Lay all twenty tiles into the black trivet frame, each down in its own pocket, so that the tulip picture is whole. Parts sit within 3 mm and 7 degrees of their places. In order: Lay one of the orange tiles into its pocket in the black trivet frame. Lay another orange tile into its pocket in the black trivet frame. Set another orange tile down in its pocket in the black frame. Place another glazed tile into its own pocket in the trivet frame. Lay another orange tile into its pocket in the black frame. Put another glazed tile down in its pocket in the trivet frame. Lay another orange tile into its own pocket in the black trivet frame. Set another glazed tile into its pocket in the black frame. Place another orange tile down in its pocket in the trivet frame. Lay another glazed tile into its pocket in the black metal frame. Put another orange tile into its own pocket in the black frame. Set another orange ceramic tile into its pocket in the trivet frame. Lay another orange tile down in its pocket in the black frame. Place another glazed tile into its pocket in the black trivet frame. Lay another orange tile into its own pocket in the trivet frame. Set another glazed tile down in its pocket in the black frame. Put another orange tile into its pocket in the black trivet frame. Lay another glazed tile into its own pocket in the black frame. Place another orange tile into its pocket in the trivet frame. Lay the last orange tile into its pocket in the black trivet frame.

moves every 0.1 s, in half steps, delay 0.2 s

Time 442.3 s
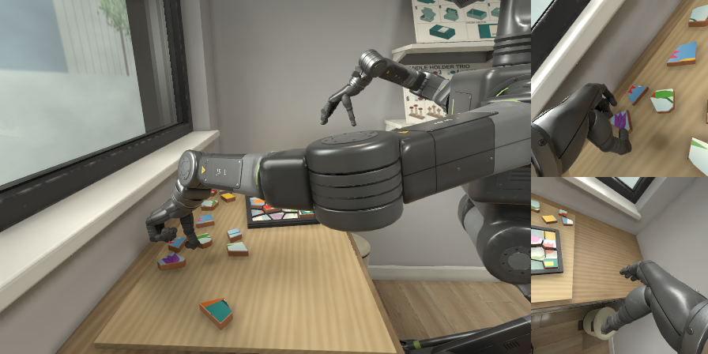C517 R566533516500600500420501560096t515488623i521606624m504606625r487607622l472604602e655503537 L446585392500600500589500454031t516485607i516422608m506456574r490460566l478461559e522524325

hold
hold
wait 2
L502498502
hold
hold
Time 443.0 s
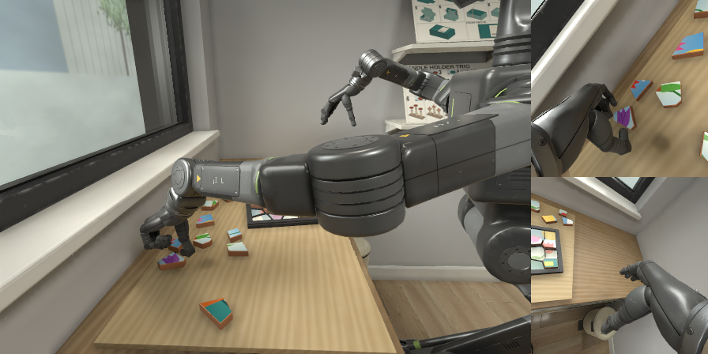C517 R566533516500600500420501560096t515488623i521606624m504606625r487607622l472604602e655502537 L445586390500600500589500454031t516485607i516422608m506456574r490460566l478461559e522524325

hold
L502512498500502502500t499502503i499497503
L502524498
L502528498
L502520500i500500501
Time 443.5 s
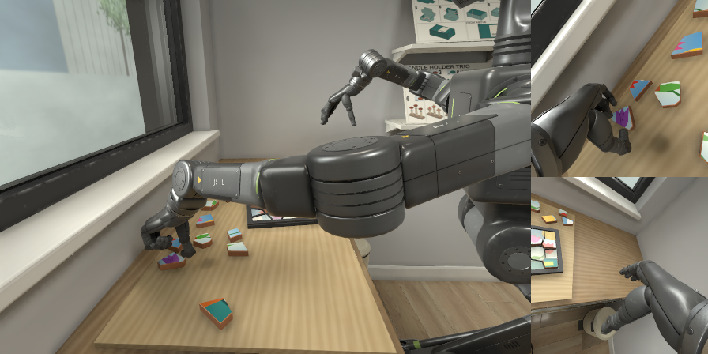C517 R566533516500600500420501560096t515488623i521606624m504606625r487607622l472604602e655502537 L445589391500600500588500453033t515486610i515419610m506456574r490460566l478461559e523525325

L502510500
hold
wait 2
Lt501495496i501505496
hold
hold
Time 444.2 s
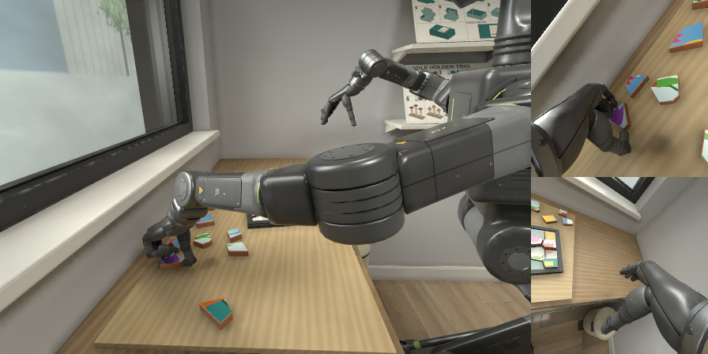C517 R566533516500600500420501560096t515488623i521606624m504606625r487607622l472604602e655502537 L445592391500600500588500453032t515486610i515420610m506456574r490460566l478461559e523527326

Lt501496499i501504500
Lt500499500i500501500
Lt500497499i500504499m500500499r500500499l501500499
Lt500495499i501505498m500500497r500500497l501500497
hold
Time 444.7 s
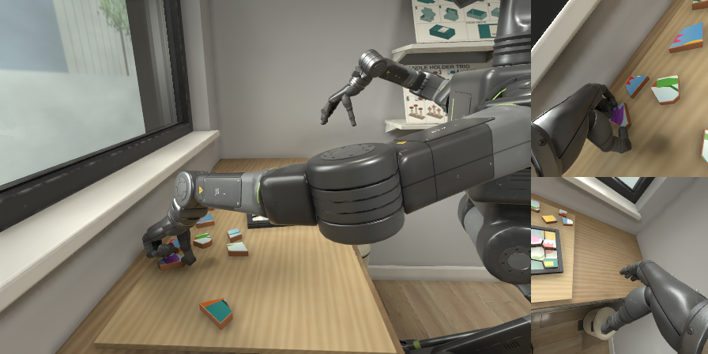C517 R566533516500600500420501560096t515488623i521606624m504606625r487607622l472604602e655502537 L445592391499600500588500453027t516482607i516424608m506456574r490460566l479461559e523527326

L502490498t500495499i501506498m500500497r500500497
L502478498m500500497r500500497l501500498
L504456504502498500500m500500497l501500498e498476494
L513436511500494500500m500500497r500500497l500500498e497466492
L534430528500484500500m500500497l500500498e497464492
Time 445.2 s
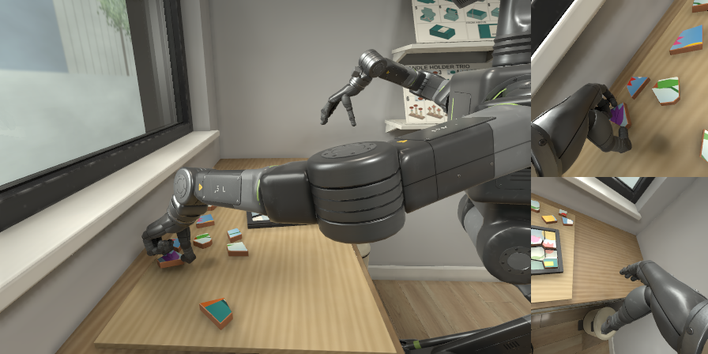C517 R566533516501600500420501560096t515488623i521606624m504606625r487607622l472604602e655502537 L446588391500600500589500453027t517482607i516424608m506456569r490460561l479461555e523525325

L564442554500470498500m500500497r500499497l500500498
L588460576500460498500
L597480587500456500500m500500497r500499498l500499498
L599494589500454500500
L603498589500452500500e478502586
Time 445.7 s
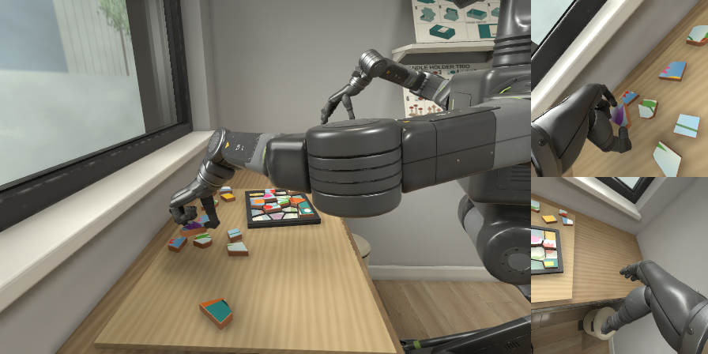C517 R566533516500600500420501560096t515488623i521606624m504606625r487607622l472604602e655503537 L462576405500600500598500478027t517482607i516424608m506456565r490459558l479460553e521519328

L601498589500452498500m500499499r500499499l500499499e481502600
L603498591500452498500e486506613
L601504587500454498500e495518619
L602508587500454498500r499499499l500499500e503522628
L594516579500458498500e513524623
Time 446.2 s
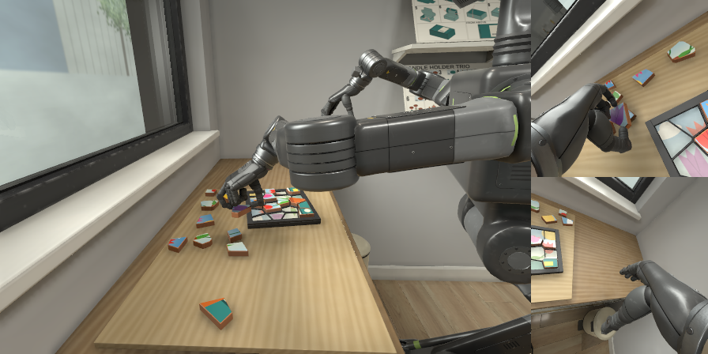C517 R566533517500600500420501560096t515488623i521606624m504606625r487607622l472604602e655502537 L487576428500600501598500520028t517482607i516424608m506455563r490458557l478459551e517521353

L577524567500464500500e518512607
L558528548500472500500e518504583
L538524531500482500500e514500557
L523514516500490500500e511498535
L511506507e505496518
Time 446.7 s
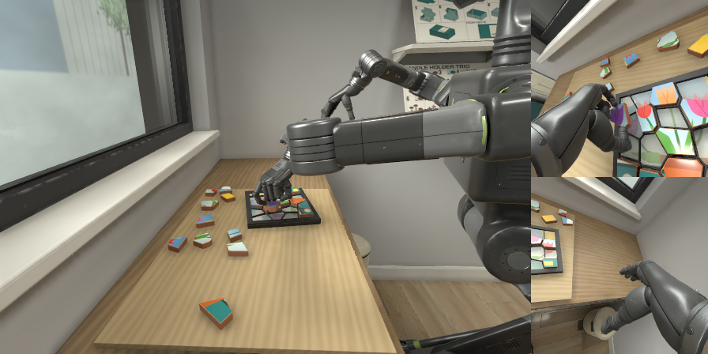C517 R566533517500600500420501560096t515488623i521606624m504606625r487607622l472604602e655502537 L505582443500600500588500547028t517482607i516424608m506455563r489458556l478458551e521524377

hold
L502498498500500498500
hold
hold
L502506496500504500500
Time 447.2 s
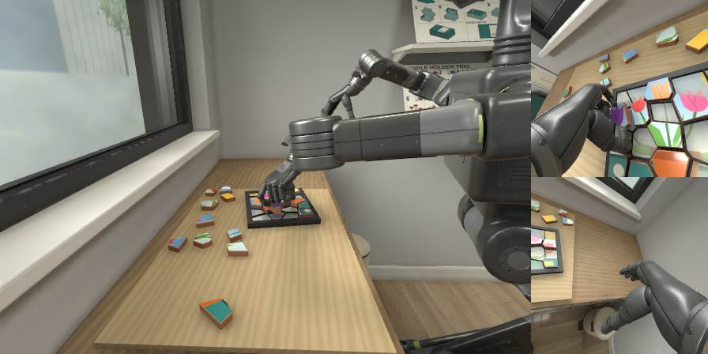C517 R566533516500600500420501560096t515488623i521606624m504606625r487607622l472604602e655502537 L507583444500600500587500549028t517482607i516424608m506455563r489458556l478458551e522524379

L502512496500508500500
L502520496500508500500
L502520496
L502518498
L500512498
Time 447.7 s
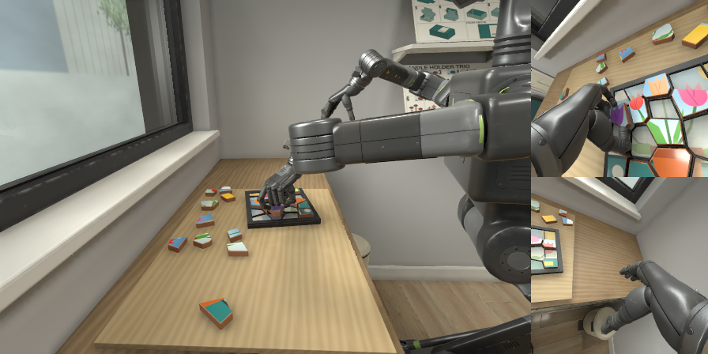C517 R566533516500600500420501560096t515488623i521606624m504606625r487607622l472604602e655502537 L507587444500600500590500545028t517482607i516424608m506455563r489458556l478458551e522526378

L500506498
hold
hold
Lt499495498r500499500
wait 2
L500498496
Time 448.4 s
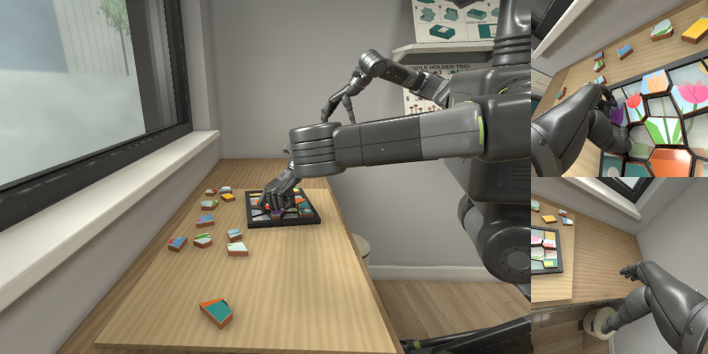C517 R566533517500600500420501560096t515488623i521606624m504606625r487607622l472604602e655502537 L507589444501600500589500545027t517482607i516423608m506455563r490457556l478458551e522527378

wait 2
L500496496t499498499i500503499
Lt500500499i500501500
Lt500501500i500499500
L500494498t500502500i500498500
L502486498t500502501i500497501
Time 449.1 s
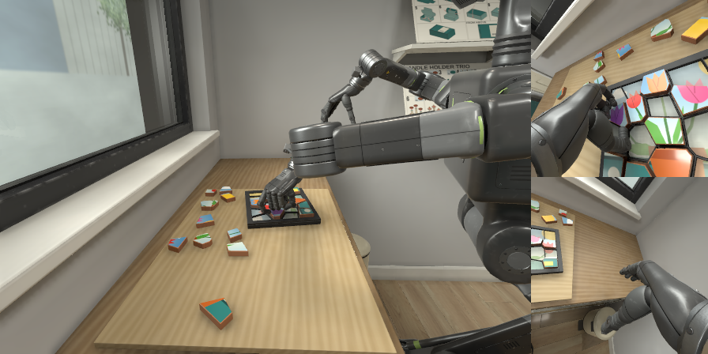C517 R566533517500600500420501560096t515488623i521606624m504606625r487607622l472604602e655502537 L507589444501600500590500545028t517482607i516423608m506455563r490457556l478458551e522527377

L500476494i500498501
L490466479502502500500m500501504r500502503l501502502
L477462460502504500500m500501506r500501503l500501503
L459470433500506500500t499501500m500500506r500502507l501502505e481472429
L446484414500508500500m500500506l500501504e482476411
